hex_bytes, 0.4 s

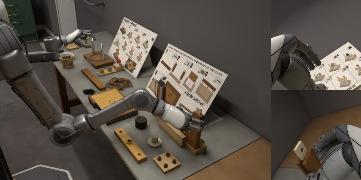R 232 620 768, 73 54 42, 50 1 -87, 36, tips 14 24 134, 26 76 136, 7 77 135, -11 46 60. L -266 575 1461, 78 55 31, -51 84 -20, 39, tips 14 -23 134, 26 -78 135, 6 -79 135, -11 -43 71. Base. Camera 791, 0 53 85, 100 0 0

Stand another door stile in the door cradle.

8008008008008008008077ED78F7FE80187080280287A8048007EA8458008008008008008009E1800800800800800800800800800800800800800800800
